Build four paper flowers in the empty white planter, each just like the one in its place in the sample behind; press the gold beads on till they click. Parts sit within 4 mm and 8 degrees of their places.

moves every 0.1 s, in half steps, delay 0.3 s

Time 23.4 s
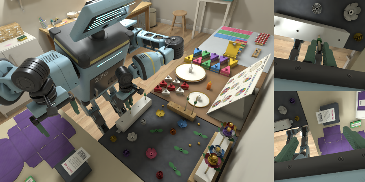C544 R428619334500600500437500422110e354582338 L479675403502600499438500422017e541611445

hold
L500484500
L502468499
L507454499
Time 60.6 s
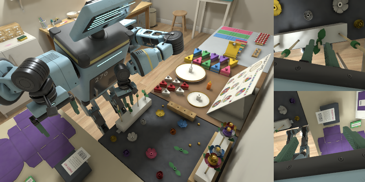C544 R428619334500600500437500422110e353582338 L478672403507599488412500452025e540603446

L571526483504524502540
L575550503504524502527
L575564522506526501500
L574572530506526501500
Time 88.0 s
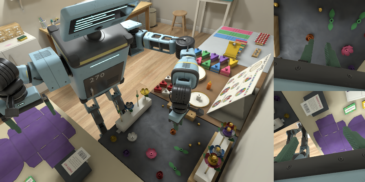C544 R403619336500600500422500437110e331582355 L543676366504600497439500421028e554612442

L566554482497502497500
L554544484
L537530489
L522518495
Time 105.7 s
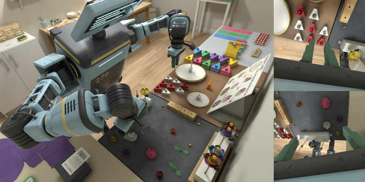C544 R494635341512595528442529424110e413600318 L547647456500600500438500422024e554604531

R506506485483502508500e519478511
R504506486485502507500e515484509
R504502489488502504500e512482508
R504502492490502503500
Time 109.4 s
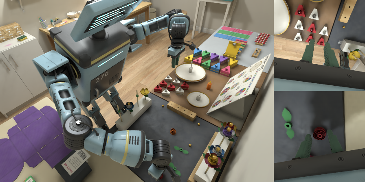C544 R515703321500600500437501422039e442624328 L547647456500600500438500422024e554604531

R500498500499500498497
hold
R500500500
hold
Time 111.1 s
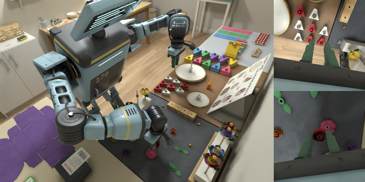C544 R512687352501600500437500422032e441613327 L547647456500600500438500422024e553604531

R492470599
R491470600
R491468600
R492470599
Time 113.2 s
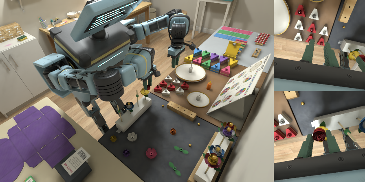C544 R504664428501600500437501422032e470596360 L547647456500600500438500422024e553604531

R497512503498498501500
R500514500
R500512500
R500508500
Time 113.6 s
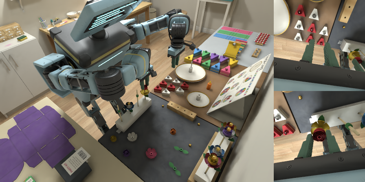C544 R500667431501600500437501422032e471597361 L547647456500600500438500422024e554604531

hold
hold
hold
R500508500
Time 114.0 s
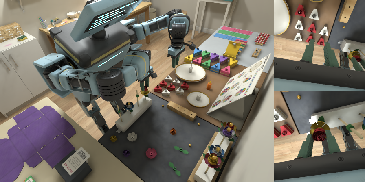C544 R500669431500600500438500422032e472599361 L547647456500600500438500422024e554604531

R500516500
R500518500
R500516500
R500512500
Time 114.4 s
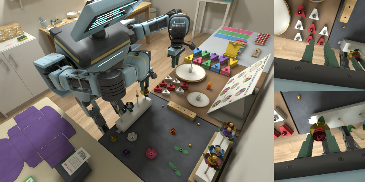C544 R500670431500600500438500422032e472599361 L547647456500600500438500422024e554604531

R499506498500500500510
hold
hold
hold
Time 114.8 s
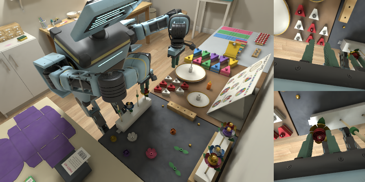C544 R500673431500600500438500422032e472601362 L547647456500600500438500422024e554604531

hold
hold
R500486500
R502470499
R507466487
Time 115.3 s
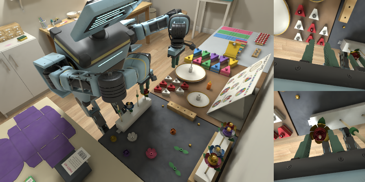C544 R500673431500600500438500422042e472601361 L547647456500600500438500422024e554604531

R517474471500498500500
R531496446499496498500
R542518425499494498486e479512461
R546534414499494498500e477518459
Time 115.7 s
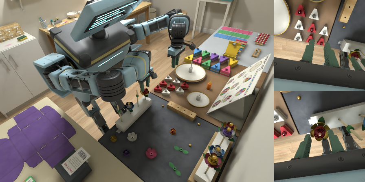C544 R501668430500600500438500422042e471599360 L547647456500600500438500422024e553604531

R549540411499494498500e477526459
R548540413499494498500e481528467
R548540413499494498500e484528474
R549540414499494498500e485526478
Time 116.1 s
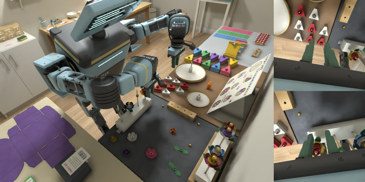C544 R509671415501600499441500419028e467601352 L547647456500600500438500422024e554604531

R548542413499496498500
R549540414499496496500
R548540413497494497500
R549540414497494497500
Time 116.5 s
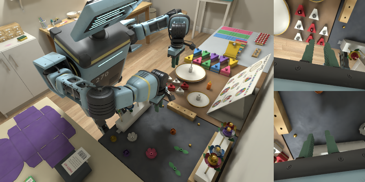C544 R520680396502600499445500416028e463607346 L547647456500600500438500422024e553604531

R549540414499494498500
R549540414499494498500
R547540418499494496500
R542536425499494496500
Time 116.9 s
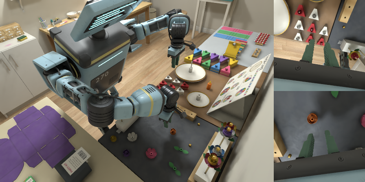C544 R531689377504600498448500414028e462614344 L547647456500600500438500422024e554604531

R535528438497494497500
R526518459
R517510476499498498500
R508506491
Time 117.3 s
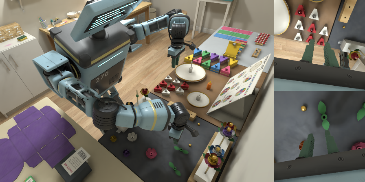C544 R541698358505600498452501412028e465623348 L547647456500600500438500422024e554604531

hold
hold
hold
R500512500500500500497
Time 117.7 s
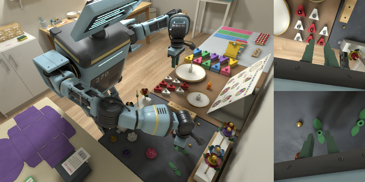C544 R545701352506600497454500411028e467626352 L547647456500600500438500422024e554604531

R500526500500500500496
R500530500500500500497
R500524500
R500512500500500500497
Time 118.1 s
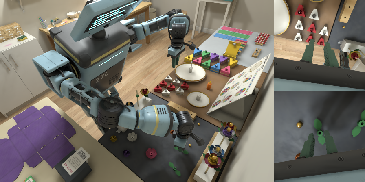C544 R545703352506600497454500411024e467627352 L547647456500600500438500422024e553604531

R500504500
R500500500500500500497
hold
R500500500500500500497
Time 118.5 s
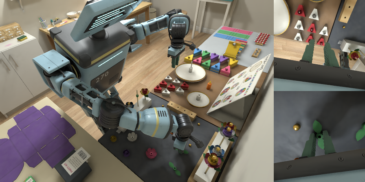C544 R545707352506600497454500411019e468630354 L547647456500600500438500422024e554604531

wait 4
R498486501500504500500
R495468507500508500500
R482448525500512500500
R465436546500516500500
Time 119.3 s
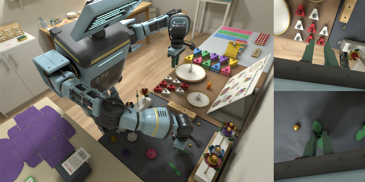C544 R545707352506600497454500411015e468630354 L547647456500600500438500422024e554604531

R452436562500516500500e471438457
R444442571500516500500
R442446575501516502500
R442446578501516502500
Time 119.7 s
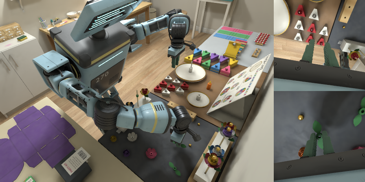C544 R541697358506600496447500415015e464622347 L547647456500600500438500422024e554604531

R442446578501518502500
R442448578501518502500
R442448578501516502500
R443448576500516500500
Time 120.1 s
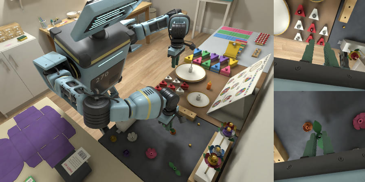C544 R528685374506600495437500422015e459610341 L547647456500600500438500422024e554604531

R443446576500516500500e505456516
R442448578501516502500e506452521
R442448578501516502500
R444450574501516502500
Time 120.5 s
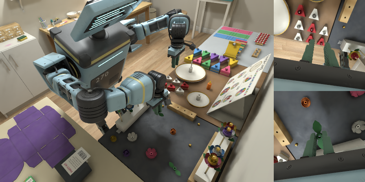C544 R516673390506600495427501431015e458602341 L547647456500600500438500422024e554604531

R450456566501516502500
R460462555500516500500
R470474539500514500500
R482484522501510502500
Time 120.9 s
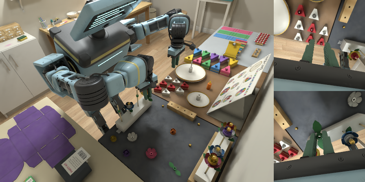C544 R504663405505600494420500440015e459592346 L547647456500600500438500422024e553604531

R492492509
R498498504
hold
hold
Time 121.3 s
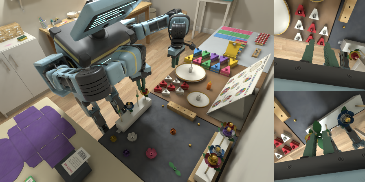C544 R496655416504600494414500450015e461587350 L547647456500600500438500422024e553604531

R487504500
R474508500
R472508500
R476508502
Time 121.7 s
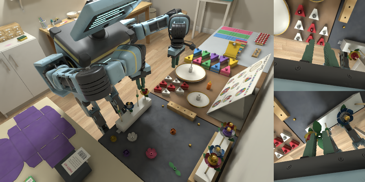C544 R495655416504600494413500450015e461587351 L547647456500600500438500422024e553604531

R486510501
R496510501
R500512500
R500512500
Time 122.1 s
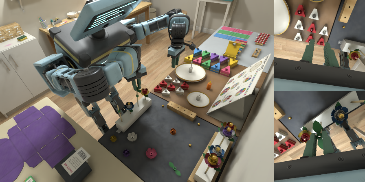C544 R489657417504600494414500450015e460587349 L547647456500600500438500422024e553604531

R500508500
hold
hold
hold
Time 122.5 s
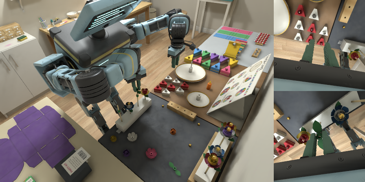C544 R489659417504600494413500450015e461588349 L547647456500600500438500422024e553604531

R498512501e501500502
R497526503e505506503
R497530503
R497528503
R497524503
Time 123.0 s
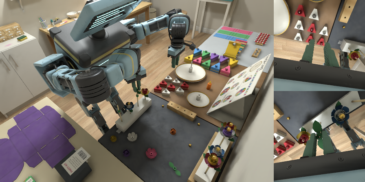C544 R489660417504600494413500450015e461588349 L547647456500600500438500422024e554604531

R497516503
R498510501
R500506500500500500510
hold
